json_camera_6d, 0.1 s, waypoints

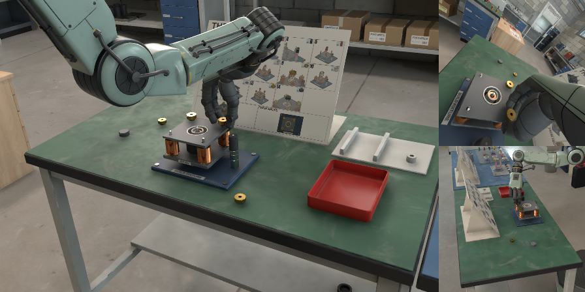R 9 -66 1080, 6 88 48, -61 -35 71, 29, tips 20 32 149, 30 80 150, 8 80 150, -13 48 80. Base. Camera 565, -5 -88 -47
{"arm": {"position": [0.009, -0.066, 1.080], "rotation": [-0.788, 0.338, -0.514, -0.612, -0.346, 0.711], "gripper": 0.029, "thumb": [0.020, 0.032, 0.149], "index": [0.030, 0.080, 0.150], "middle": [0.008, 0.080, 0.150], "ring": [-0.013, 0.048, 0.080]}, "base": [0.000, 0.000, 0.000]}

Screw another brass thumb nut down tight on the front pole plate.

{"arm": {"position": [0.010, -0.066, 1.080], "rotation": [-0.389, 0.453, -0.802, -0.920, -0.142, 0.365], "gripper": 0.030, "thumb": [0.020, 0.032, 0.149], "index": [0.031, 0.080, 0.150], "middle": [0.008, 0.081, 0.149], "ring": [-0.013, 0.048, 0.080]}, "base": [0.000, 0.000, -0.001]}
